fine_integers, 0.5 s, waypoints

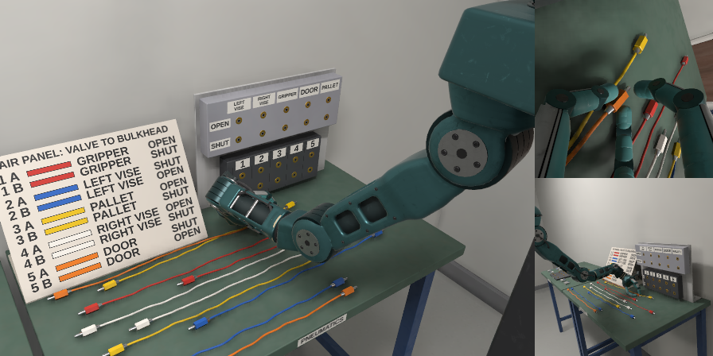R 617 -21 20, 9 -83 -56, -84 -37 41, 22, tips 0 -16 151, 19 11 152, -17 10 151. Base. Camera -265 531 739, 74 -45 -50, -50 -86 5
61678,-2080,2011,19938,-10224,6599,2161,0,-1621,15127,1853,1070,15231,-1707,986,15147,0,0,0

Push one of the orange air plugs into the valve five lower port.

61572,-2149,838,19955,-10229,6496,1883,0,-1758,15189,1119,677,15240,-1891,1019,15244,-8,0,-9
